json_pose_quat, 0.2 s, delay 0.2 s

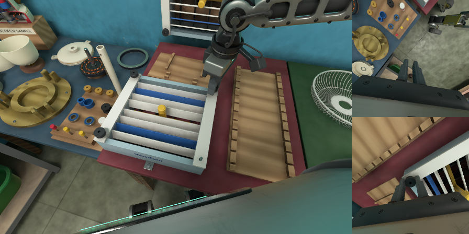R 403 -204 89, 0 0 -100, -68 74 0, 26. L 340 349 277, 0 0 -100, -100 0 0, 13. Base. Head -13 57. Camera 108 -16 438, 52 -12 -84, -23 -97 0
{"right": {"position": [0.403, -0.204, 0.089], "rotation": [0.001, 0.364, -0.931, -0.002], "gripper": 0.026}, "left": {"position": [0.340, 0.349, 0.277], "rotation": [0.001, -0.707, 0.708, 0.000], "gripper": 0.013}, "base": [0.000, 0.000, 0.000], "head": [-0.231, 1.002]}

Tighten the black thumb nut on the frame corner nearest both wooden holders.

{"right": {"position": [0.404, -0.204, 0.089], "rotation": [0.001, 0.220, -0.975, -0.002], "gripper": 0.000}}
